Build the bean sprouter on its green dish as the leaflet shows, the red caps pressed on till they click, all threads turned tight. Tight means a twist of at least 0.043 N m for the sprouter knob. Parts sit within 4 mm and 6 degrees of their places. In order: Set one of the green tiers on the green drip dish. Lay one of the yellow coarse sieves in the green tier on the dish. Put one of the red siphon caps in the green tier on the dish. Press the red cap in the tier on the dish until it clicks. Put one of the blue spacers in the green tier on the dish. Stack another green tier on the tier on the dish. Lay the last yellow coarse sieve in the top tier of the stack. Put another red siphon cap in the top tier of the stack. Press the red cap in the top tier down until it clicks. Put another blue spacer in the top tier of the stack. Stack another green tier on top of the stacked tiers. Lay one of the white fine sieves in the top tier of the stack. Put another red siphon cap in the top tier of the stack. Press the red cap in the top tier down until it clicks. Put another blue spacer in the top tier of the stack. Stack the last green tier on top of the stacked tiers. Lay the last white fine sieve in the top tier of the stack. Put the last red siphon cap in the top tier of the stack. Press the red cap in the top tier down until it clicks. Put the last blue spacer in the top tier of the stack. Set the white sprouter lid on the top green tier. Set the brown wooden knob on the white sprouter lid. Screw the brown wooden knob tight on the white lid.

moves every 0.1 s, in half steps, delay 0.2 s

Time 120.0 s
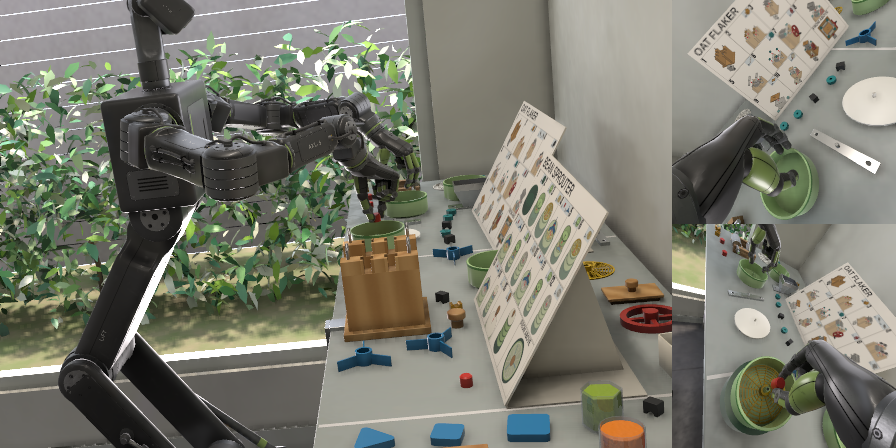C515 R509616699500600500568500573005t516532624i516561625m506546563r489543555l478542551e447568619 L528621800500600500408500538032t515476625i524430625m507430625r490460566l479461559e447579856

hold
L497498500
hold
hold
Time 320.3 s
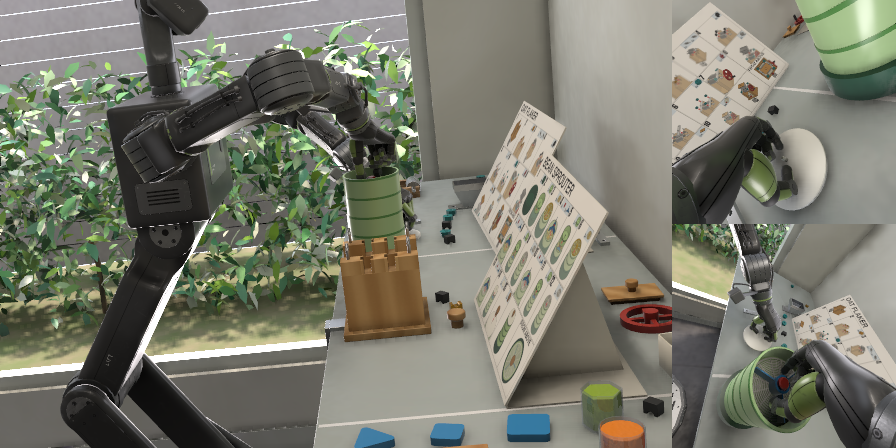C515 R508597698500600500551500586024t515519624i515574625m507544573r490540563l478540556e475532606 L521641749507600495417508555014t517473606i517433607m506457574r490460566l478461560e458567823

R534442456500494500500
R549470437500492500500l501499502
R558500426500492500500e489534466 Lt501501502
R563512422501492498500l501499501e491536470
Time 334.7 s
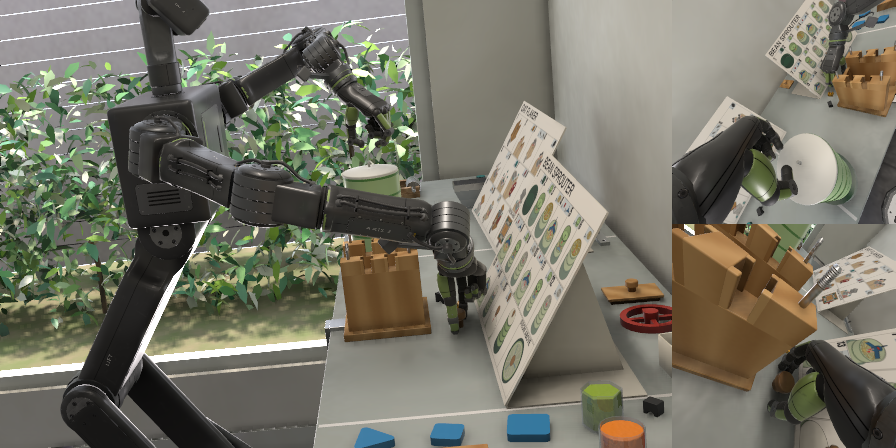C515 R536642606500600500523500597044t515516625i524576625m506576625r490540566l479539559e462572586 L510580701500600500417500555014t517473607i517433607m507457574r490460566l479461559e484533792

Rt500504500i500496500m500495500 L512452595e447504568
Rt500505500i500496500m500495500 L515454595e446506562
Rt500505500i500496500m500495500 L514452592e450512555
Rt500505500i500496500m500495500 L513452594e452516549
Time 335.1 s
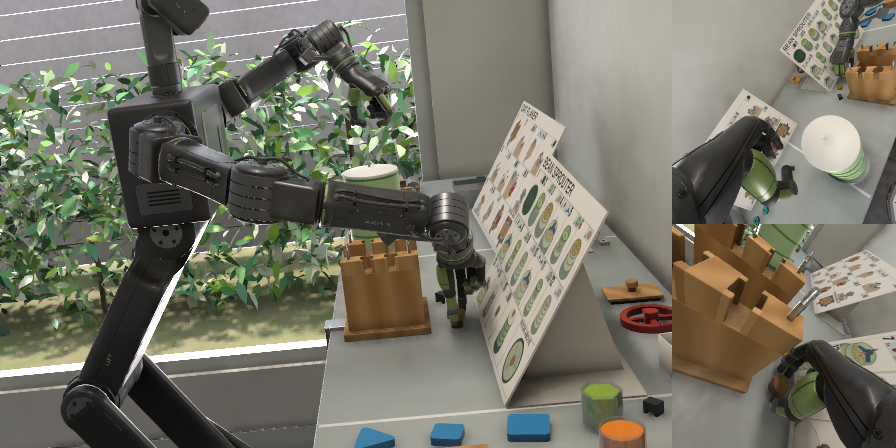C515 R536639606500600500523500597034t515521625i523571625m506570625r490540566l479539559e462571585 L513571718500600500416500555014t517473606i517433607m507457574r490460566l479461559e474534806

Rt500505500i500496500m500495500 L513452594e455514541
Rt499500500i500496501m501500500 L513452594e459510534
Ri500495500m500501499 L513454591e464508527
R497496500t500507498i500499499m500497498 L512458583
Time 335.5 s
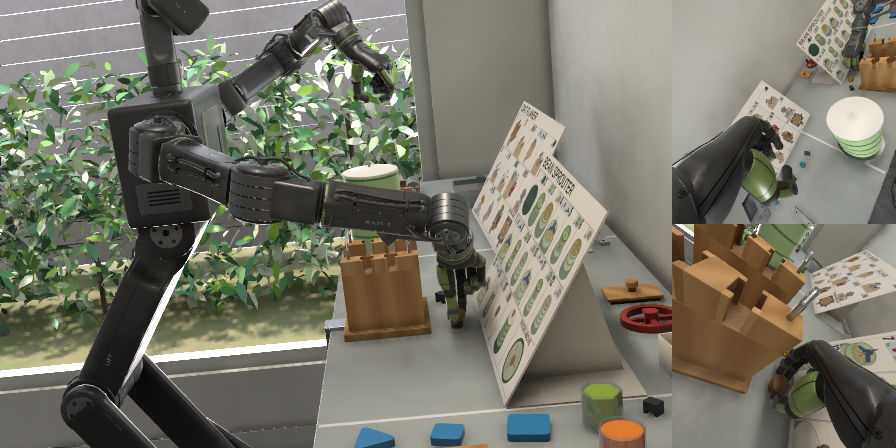C515 R536639606500600500523500597026t515525625i524567625m506566626r490540566l479539559e462571585 L516562736500600500416500555014t517473606i517433607m507457574r490460566l479461559e463537817

R497480500t501513497i500499498m500494498r500500498l500500498 L508466565
R499458502t502510498i499500499m500495499r500500497l501500497 L504476544
R501440516t501509498i499497499 L501486521500500500500
R500428533t501509498i499496499m500494498r500500497l501501497e499464494 L499494507
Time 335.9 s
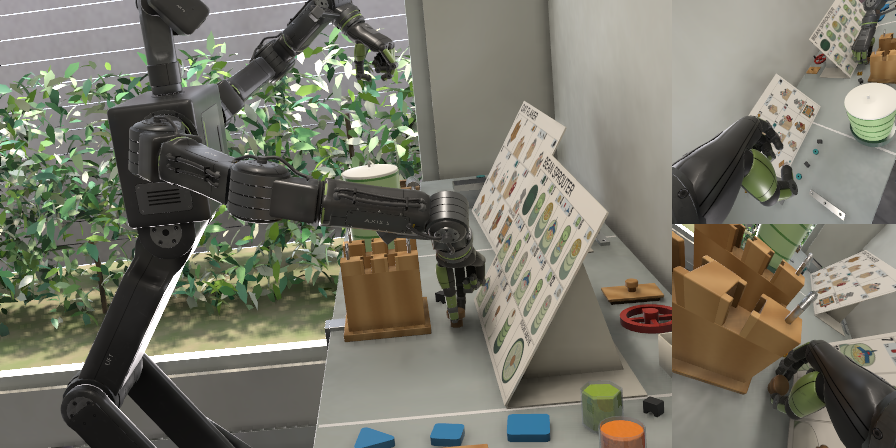C515 R535637606500600500523500597025t515526624i524565625m506565625r490540565l479539559e462570585 L519552757500600500416500555014t517473606i517433607m507457574r490460566l479461559e456539822

R501422554r500500497
R505422572l500500498
R506422581t500510498r500500497l500500498
R506422581m499494498l500500498
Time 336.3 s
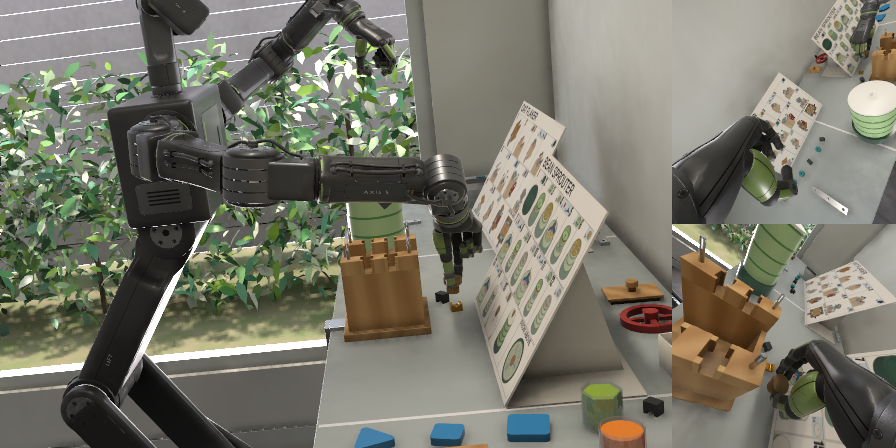C515 R536625611500600500523500597024t516526624i523566625m507565625r490540562l479540556e461563583 L519550759500600500416500555014t517473606i517433607m507457574r490460566l479461559e455539823

R506420581r500501497l500501498e524460521
R506420581i500495499l500501498
R504422579
R500424581r499501499l500501499
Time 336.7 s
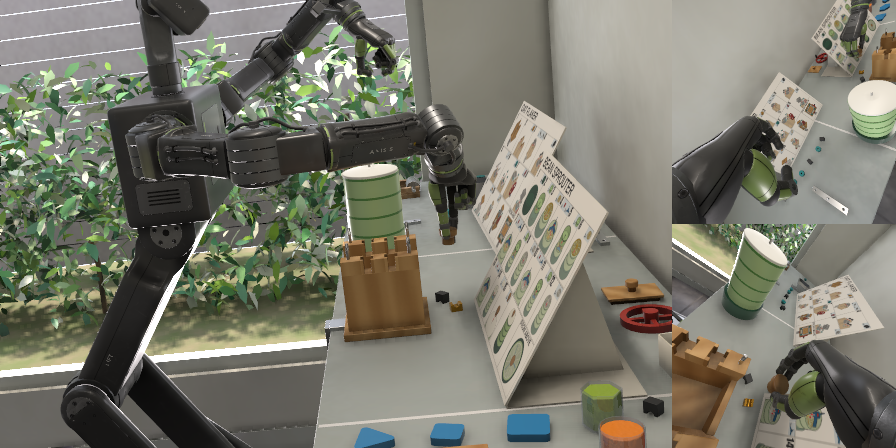C515 R538606631500600500523500597024t516526624i523566625m506565625r490540558l479540553e464556586 L519551760500600500416500555014t517473606i517433607m507457574r490460566l479461559e455539823

R492428585
R484434586e518458529
R471444589i499496499m500494498r500502499
R460452590500500500500
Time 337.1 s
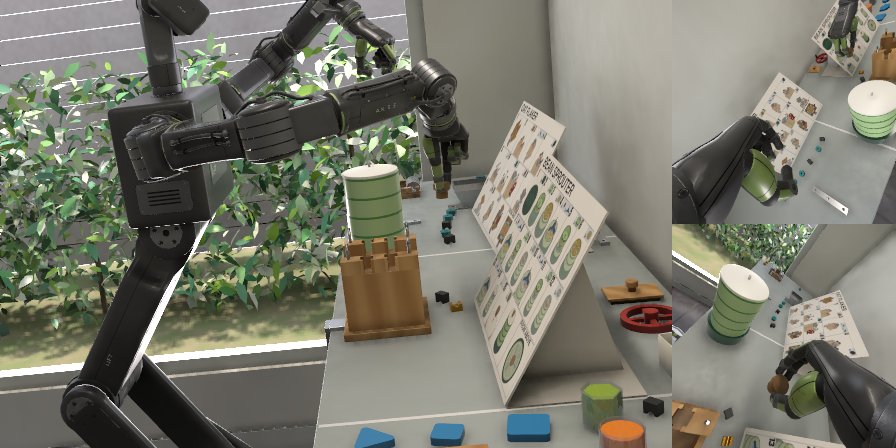C515 R539590649500600500523500597024t516526624i524565625m506565625r490542557l478542551e469548592 L519551760500600500416500555014t517473606i517433607m507457574r490460566l479461559e455539823

R448464589
R440474587
R432484587500500500500e505470519
R429488584
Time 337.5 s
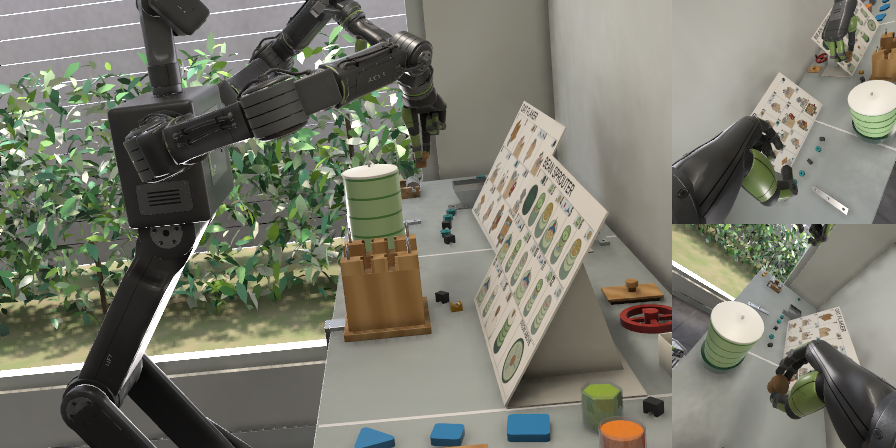C515 R531579670500600500523500597024t516526624i524565625m506565625r490543556l478542551e472540597 L519551760500600500416500555014t517473606i517433607m507457574r490460566l479461559e455539823

R430490580
R434490575t500511498m500493498
R448492561
R464494540e506478522
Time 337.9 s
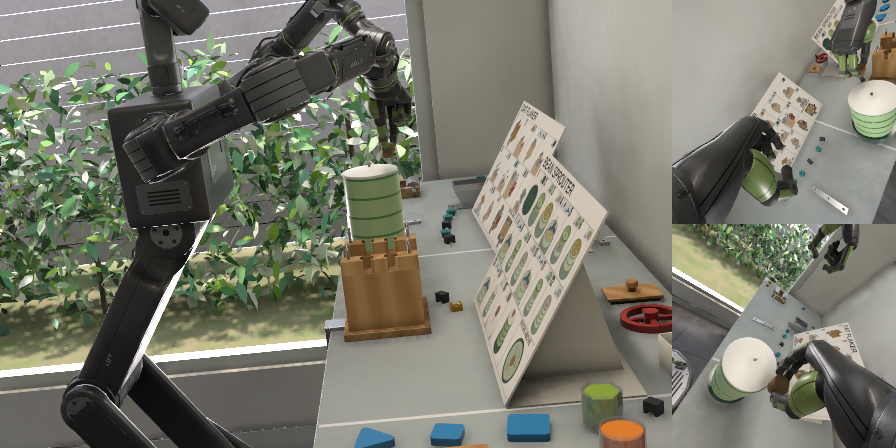C515 R517577689501600500523500597024t516526625i524565625m506565625r490543556l478542551e473534602 L519551760500600500416500555014t517473606i517433607m507457574r490460566l479461559e455539823

R481496518t500512497
R493498502
Rm500493497
Ri499495499
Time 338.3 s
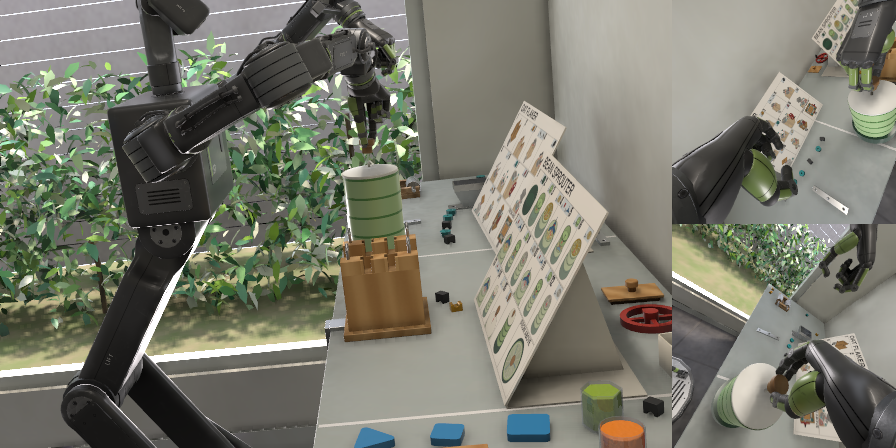C515 R509575699501600500523500597024t516526625i524565625m506565626r490543556l478542551e474529606 L519551760500600500416500555014t517473606i517433607m507457574r490460566l479461559e455539823

Rt500512497
hold
R497496498 L495496496
L496496495
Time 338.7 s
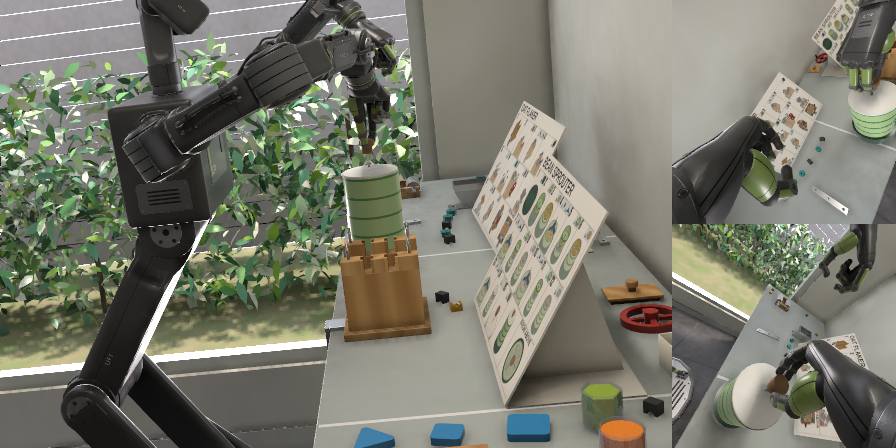C515 R509576699500600500523500597023t516526625i524565625m506565625r490543556l478542551e474530606 L519551760500600500416500555014t517473606i517433607m507457574r490460566l479461559e455539823

hold
hold
R497498498
L497498498
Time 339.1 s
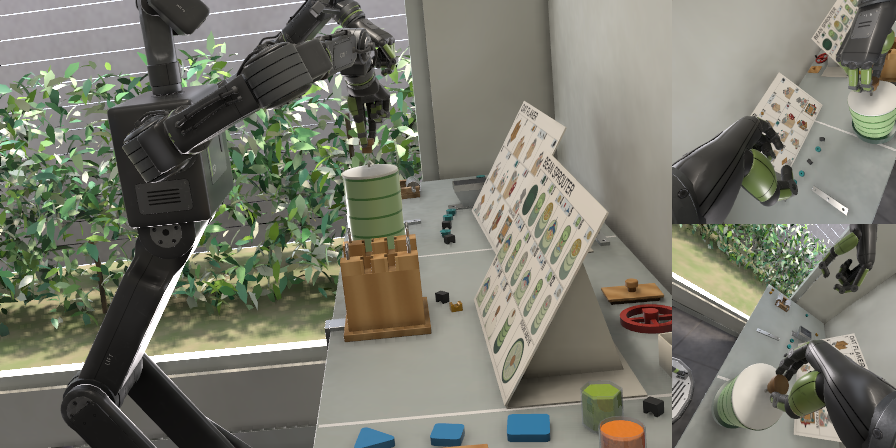C515 R508575699500600500523500597023t516526625i524565625m506565625r490543556l478542551e474530606 L519550760500600500416500555014t517473606i517433607m507457574r490460566l479461559e455539822

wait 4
R498512496t501520495i499492498m500489496r500500501
R501522496t502528490i498488496m499485493
R501522496t502529489i498487496
R498514496t502529489i498486496m499484493r500500499
R497512498
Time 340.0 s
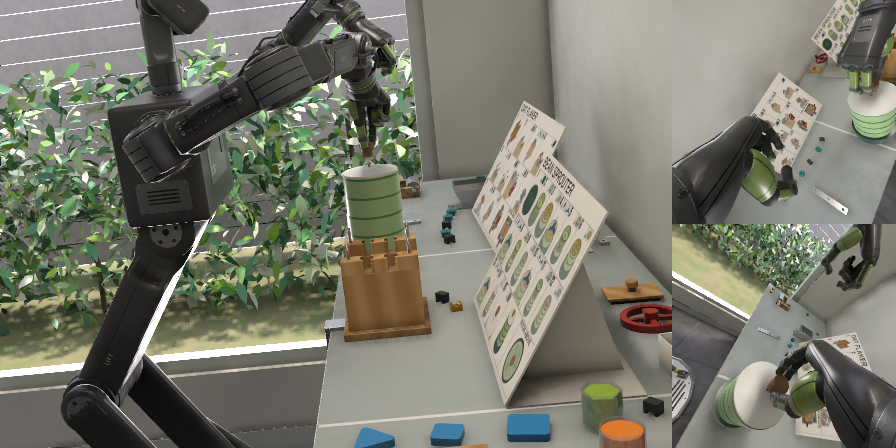C515 R509578698500600500523500597022t516527625i524565625m506565625r490543557l478542551e474531605 L519551759500600500416500555014t517473606i517433607m507457574r490460566l479461559e455539822

R497508498t501525491i498488496m500485494
R497504498t500520494i499490497m500487495
hold
R498498499i499491497
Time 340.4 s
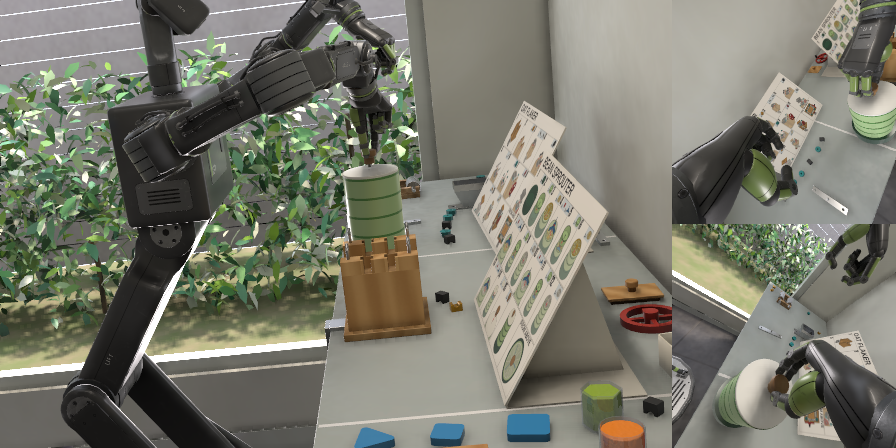C515 R509581698500600500523500597022t516528624i524565625m506565625r490543556l478542551e475532605 L519551759500600500416500555014t517473606i517433607m507457574r490460566l479461559e455539822

Rm500488495
Rt501523493i498491497m500487495
R497502498
R497504498500504500500
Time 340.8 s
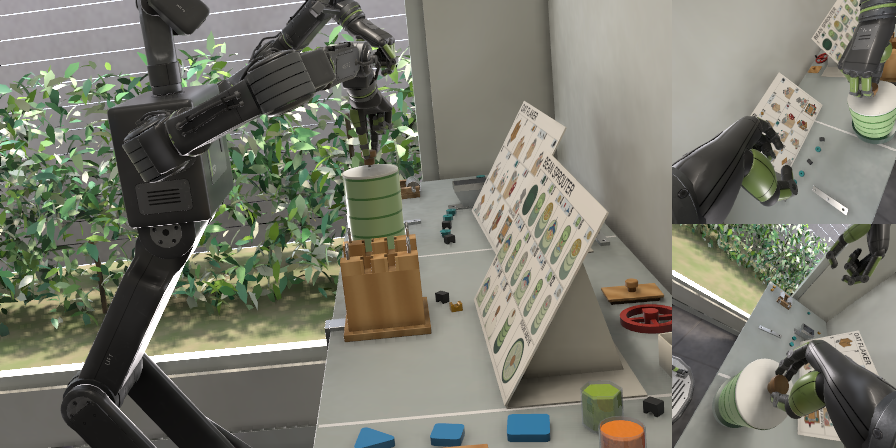C515 R509581698500600500523500597022t515527625i524564625m506564625r490543556l478542551e475533605 L519551759500600500416500555014t517473606i517433607m507457574r490460566l479461559e455539822

R497504498500522500500
R498502499500542500500e481454505
R498504499499560502500
R497506498497572500500t502527491i498489497m499486494e471418531
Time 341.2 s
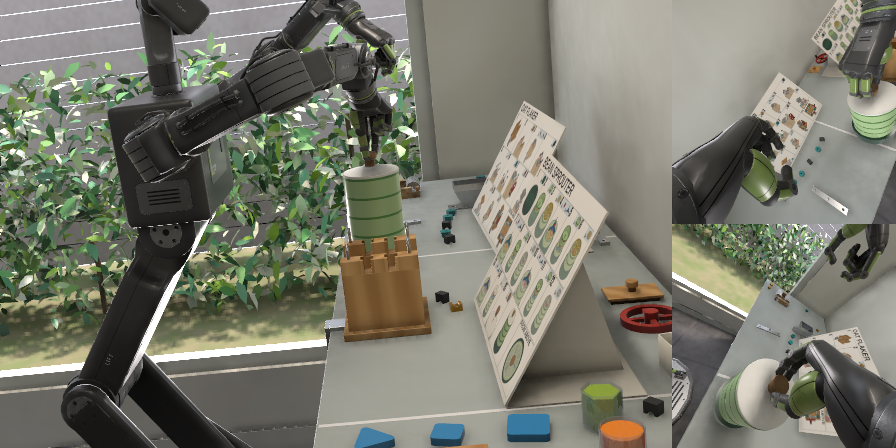C515 R509582698500600500530500595022t515527625i524564625m506564625r490543556l478542551e474531605 L519551759500600500416500555014t517473606i517433607m507457574r490460566l479461559e455539822

R497506498498576499500t502530489i498488496m499484493
R498508496500578500500t503533487i498486495m499483492
R498508496499580502500e486442567
R498508496499586502500t503532488m500483493e489446583
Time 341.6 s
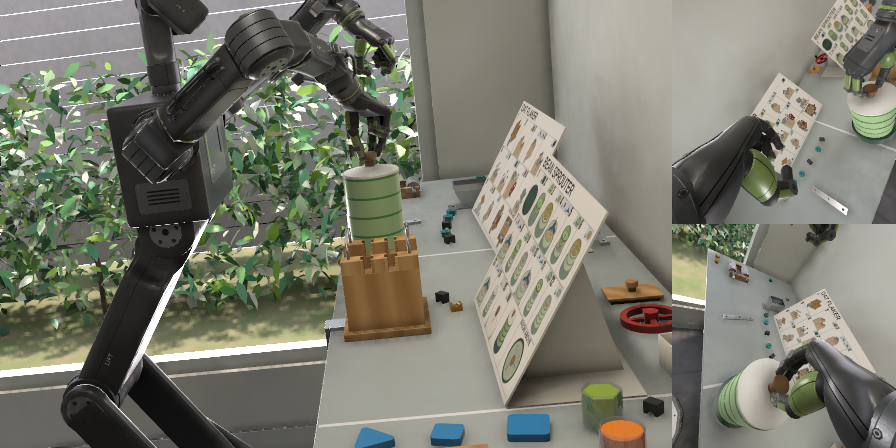C515 R509582698500600500572500569022t515527625i523564625m506564625r490543556l478542551e468515611 L519550759500600500416500555014t517473606i517433607m507457574r490460566l479461559e455539822

R498508496499592502500
R495508496497596500500
R495508496497596500500
R495510496499596502500
